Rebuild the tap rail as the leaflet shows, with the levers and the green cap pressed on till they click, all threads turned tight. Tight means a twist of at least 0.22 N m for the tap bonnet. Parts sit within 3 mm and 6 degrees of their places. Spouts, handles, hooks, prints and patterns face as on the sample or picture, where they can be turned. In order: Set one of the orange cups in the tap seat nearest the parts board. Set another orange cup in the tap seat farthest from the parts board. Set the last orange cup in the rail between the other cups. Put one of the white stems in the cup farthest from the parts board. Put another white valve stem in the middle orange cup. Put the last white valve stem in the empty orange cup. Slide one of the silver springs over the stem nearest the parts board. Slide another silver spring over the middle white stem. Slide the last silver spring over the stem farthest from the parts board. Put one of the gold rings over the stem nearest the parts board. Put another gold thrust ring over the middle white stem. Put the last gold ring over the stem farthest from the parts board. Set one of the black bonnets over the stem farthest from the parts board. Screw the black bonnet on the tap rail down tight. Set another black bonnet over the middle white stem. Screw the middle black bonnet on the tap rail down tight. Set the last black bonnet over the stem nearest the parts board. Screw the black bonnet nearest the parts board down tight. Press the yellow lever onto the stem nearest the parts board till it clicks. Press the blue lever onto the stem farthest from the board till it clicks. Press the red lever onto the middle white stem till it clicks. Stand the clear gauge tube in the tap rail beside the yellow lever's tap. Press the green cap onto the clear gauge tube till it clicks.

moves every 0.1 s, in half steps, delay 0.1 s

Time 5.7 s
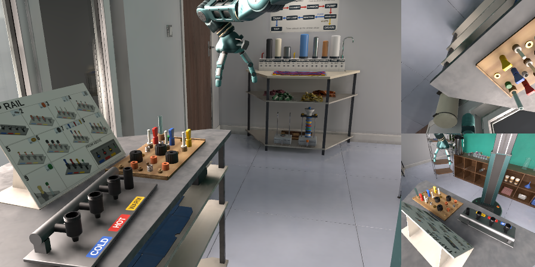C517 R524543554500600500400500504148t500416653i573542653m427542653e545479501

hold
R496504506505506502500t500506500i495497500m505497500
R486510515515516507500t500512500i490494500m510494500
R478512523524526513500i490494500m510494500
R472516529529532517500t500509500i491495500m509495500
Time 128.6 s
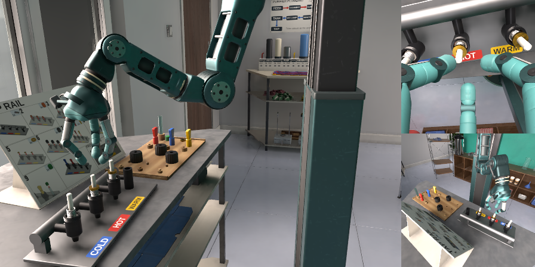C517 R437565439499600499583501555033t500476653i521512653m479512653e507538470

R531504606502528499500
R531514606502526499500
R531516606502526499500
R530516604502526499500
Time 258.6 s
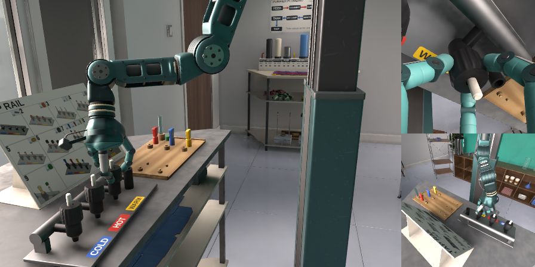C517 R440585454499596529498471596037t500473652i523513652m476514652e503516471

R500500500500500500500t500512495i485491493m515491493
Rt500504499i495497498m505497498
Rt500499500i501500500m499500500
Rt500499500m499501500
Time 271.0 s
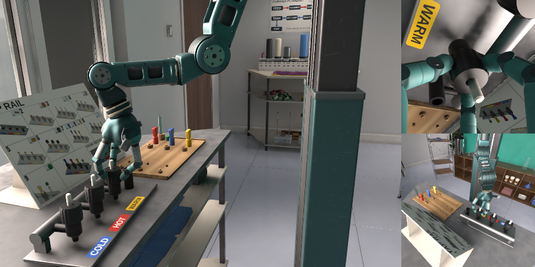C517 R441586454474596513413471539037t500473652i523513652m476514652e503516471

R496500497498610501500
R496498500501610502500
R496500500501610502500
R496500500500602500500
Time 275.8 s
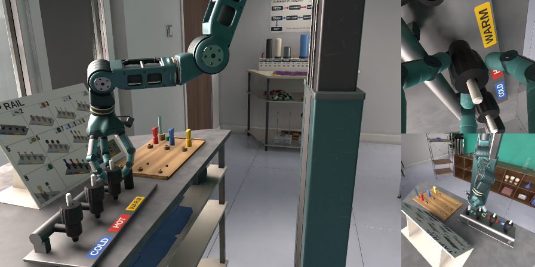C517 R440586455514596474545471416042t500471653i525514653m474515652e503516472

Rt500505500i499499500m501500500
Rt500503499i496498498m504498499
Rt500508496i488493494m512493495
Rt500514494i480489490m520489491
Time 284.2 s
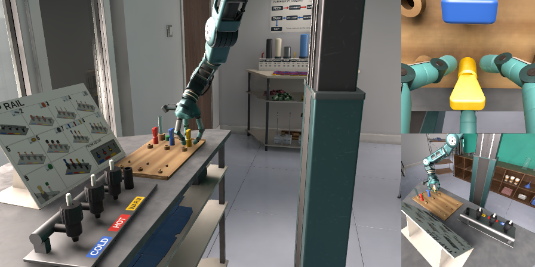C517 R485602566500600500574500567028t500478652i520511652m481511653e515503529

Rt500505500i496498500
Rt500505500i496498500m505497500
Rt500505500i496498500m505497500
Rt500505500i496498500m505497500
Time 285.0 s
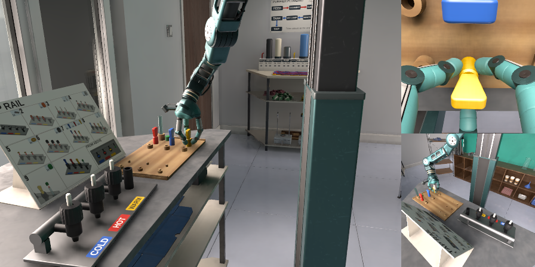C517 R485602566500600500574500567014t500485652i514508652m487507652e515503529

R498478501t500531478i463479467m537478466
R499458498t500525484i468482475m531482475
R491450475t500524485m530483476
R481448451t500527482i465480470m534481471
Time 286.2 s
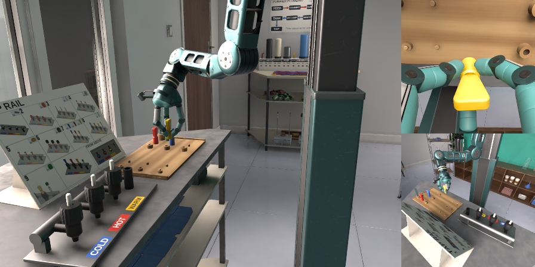C517 R468581524500600500572499569012t500487651i514508652m488507651e525520487

R459476402500496500500
R461478401
R461478401498498501500
R459476402
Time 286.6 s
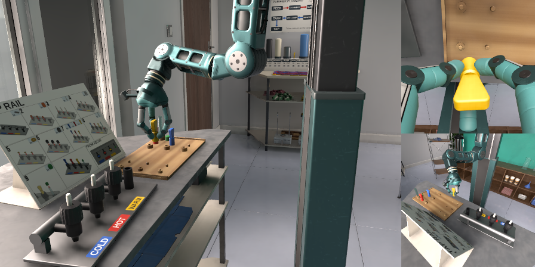C517 R459576502501600501571499571012t500487651i514508652m488507651e529521481

R458476400498498501500
R459478402
R458476403498498501500i460477462m538479465
R457476401
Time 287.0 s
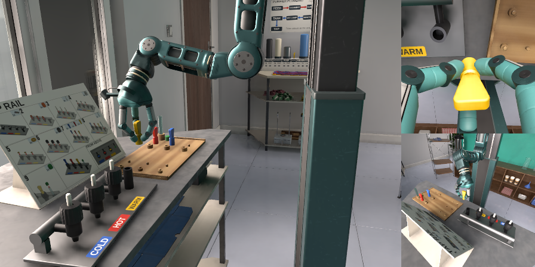C517 R450571480501600501570499572012t500487651i514508652m488507651e527520480

R458476400499498503500m538479465
R462478402498496501500m538479465
R468480418m538480465
R474484439t500528481i463479467m536481469
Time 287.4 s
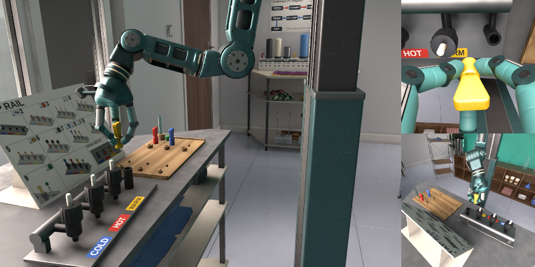C517 R442566459501600501568499573012t500487651i514508652m488507651e518520478

R483490464t500527482i464479469m535482471
Rt500522487i469482476m529486479
Rm529486479
Rm529486479
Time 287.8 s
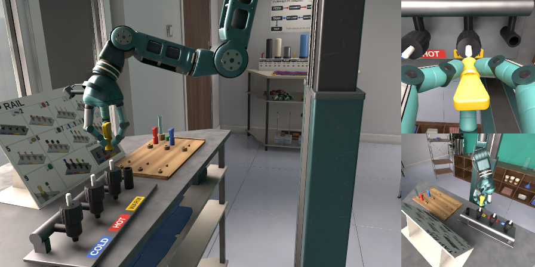C517 R440565455501600500568499573013t500486651i514508652m488507651e516519477

Rm529486479
R502508499501500502500m529486479
R503518496505502504500m530486479
R504526495505502504500m530486479
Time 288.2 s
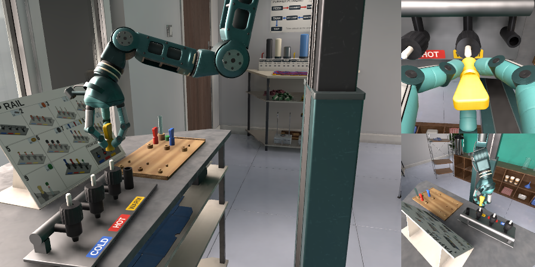C517 R440567454499600502569500572013t500486651i514508652m488507651e517519477

R504528498m530486479
R501524502m530486479
R500516500t501522486m530486478
R500512500t501522486m530486478
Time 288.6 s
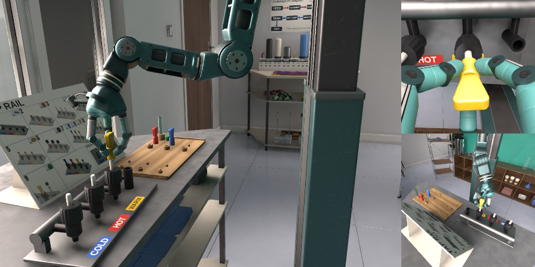C517 R441572454498600502569500572013t500486651i514508652m488507652e519520477

R500512500t501522486m530486478
R500508500m530486479
Rt501522487m530486479
Rt501522487m530486479
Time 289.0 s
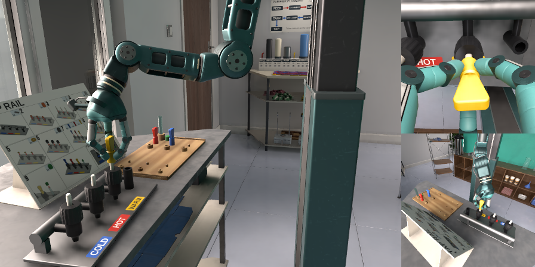C517 R440573454498600502569500572013t500486651i514508652m488507652e519520477

Rt501522487m530486479
Rt501522487m530486479
Rt501522487m530486479
Rt501522487m530486479
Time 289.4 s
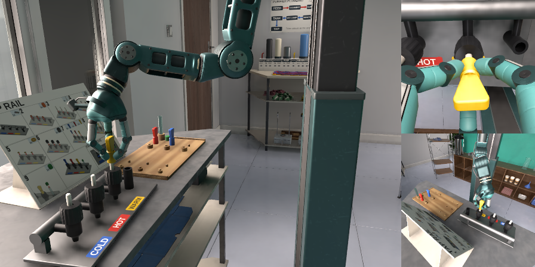C517 R440573454498600502569500572013t500486651i514508652m488507652e519520477

Ri469482475m530487478
Rt501522487m530487479
Rt501522487m530487479
Rt501522487m530487479
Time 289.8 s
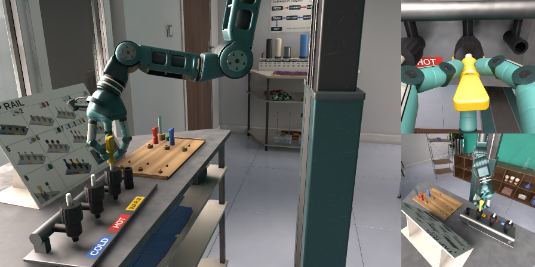C517 R440573454498600502569500572013t500486651i514508652m488507652e519520477

Rt501522487m530487479
R501502497t501522487m530487479
R502508499t501522487m530487479
R500516500500502500500t501522487m530487479
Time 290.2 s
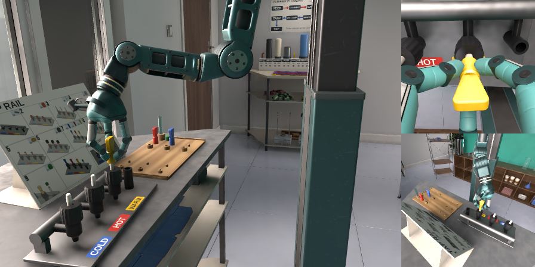C517 R440574454498600502569500572013t500486651i514508652m488507652e519520477

R502520499t501522487m530487479
R502518499t501525484i465480470m533485474
R502516499t501522487i468482475m530487479
R502518499t501525484i465480470m533485475
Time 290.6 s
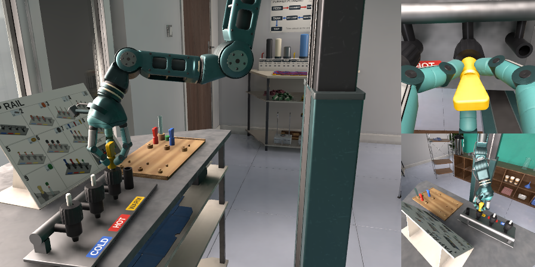C517 R440578454498600502570500572013t500486651i514508652m488507651e519520477

R502518499t501528481i462478465m536483470
R502524499t501531478i460477460m539481465
R502532499501500497500t501531478m539481466
R502536499t500531478i461478465m538478464
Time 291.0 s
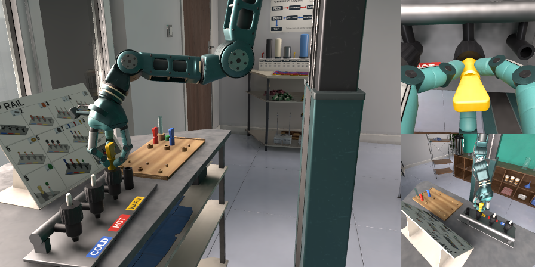C517 R440579454497600502570501571012t500488650i515508650m488507651e519519477

R503534501
hold
hold
R503516501
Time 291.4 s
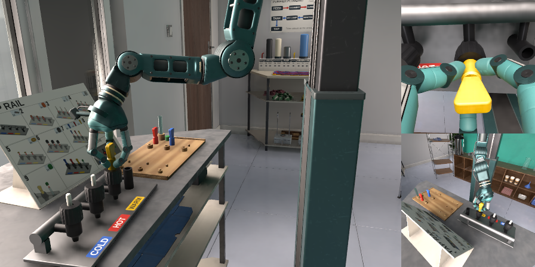C517 R440579454496600502570501571012t500488650i515509650m489507650e518519477

R503502501
R501498502
R501494502
hold
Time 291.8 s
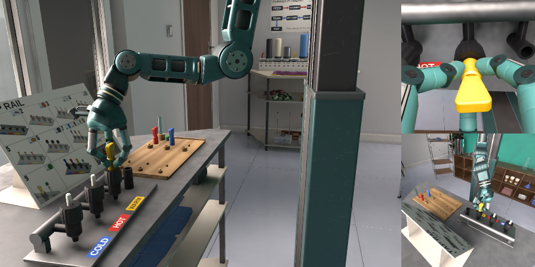C517 R440578454498600503570499571012t500488650i515509651m489507651e519520477

R501494502
hold
hold
R501498502
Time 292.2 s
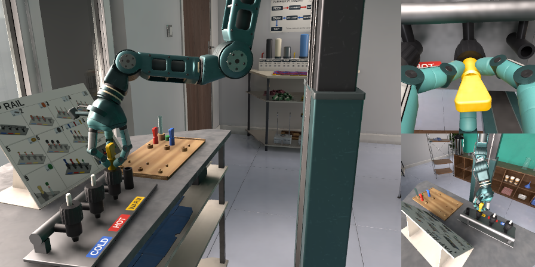C517 R440578454498600503570499571012t500488650i515509651m489507651e519520477

R501500502t500524485i468481476m531482475
Rt500508496i488493494m512493494
Rt500499500i500500501m500500501
Rt500499500i501500500m499500500
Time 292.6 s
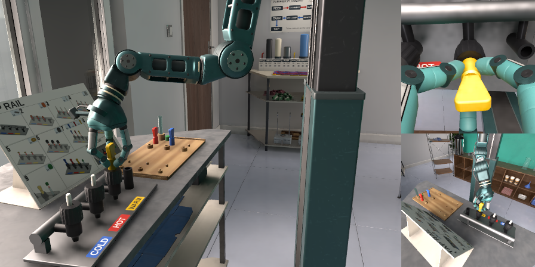C517 R440578454498600503570499571015t500486651i516509652m488507652e519520477

Rt500499499i501501499m499501499
Rt500499499i501501499m499501498
Rt500494500i505503500m494504500
Rt500487501i510506500m488507500
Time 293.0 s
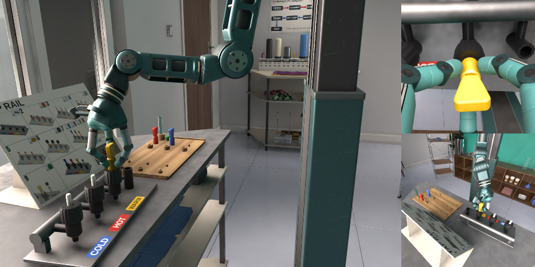C517 R441578454498600503570499572020t500483650i518511651m485509651e519520477

Rt500487502i508505501m489506501
Rt500492502i504502501m493504501
R500496500
R500478500
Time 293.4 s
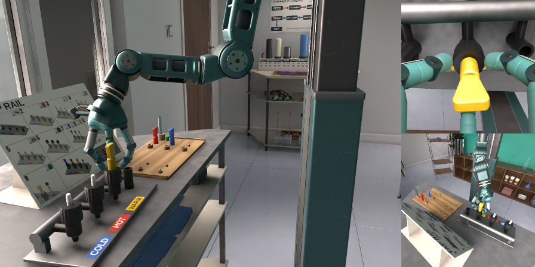C517 R441578454498600503570499572042t500471653i526515652m475514652e519520477

R500454500
R500426500
R502408508t500501500i499499500m501499500
R509424538t500505498i495497498m504497498
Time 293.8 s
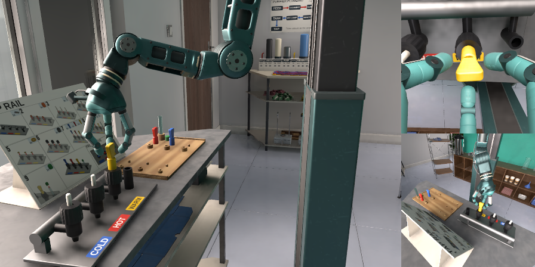C517 R441563455498600503570500572041t500471653i525514653m475514652e518519477

R517454575499502498500t500501500i499499500m501499500
R524482596
R526500604
R525508607502502499500
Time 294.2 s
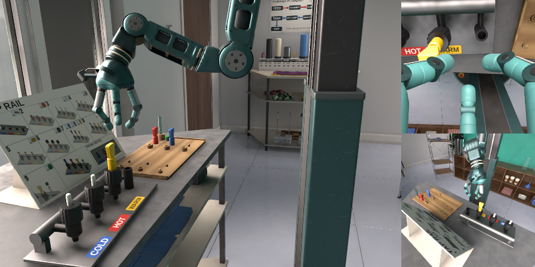C517 R445557474498600502570500571038t500473653i523513652m476514652e521520480

R524510605
R524510605499502498500
R525510602
R524508605
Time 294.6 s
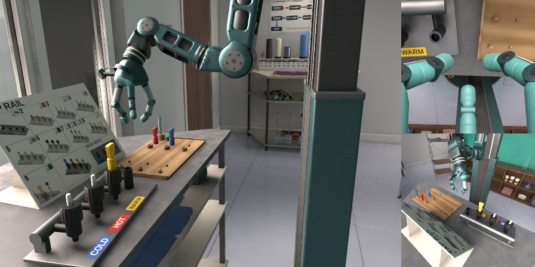C517 R451559497499600501571500570038t500473653i523514652m476514652e522520483

R524508605502502499500
R524508605
R524508605
R524508605501502497500
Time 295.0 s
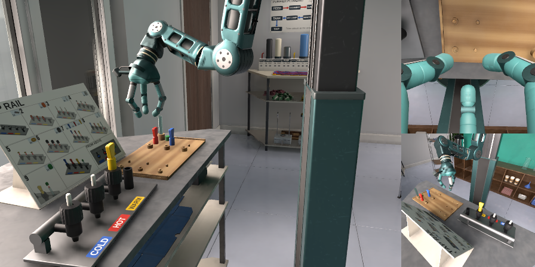C517 R456561520499600501572500569038t500473653i523514652m476514652e519519490

R524508605
R525508607
R526508604500502500500
R526508604
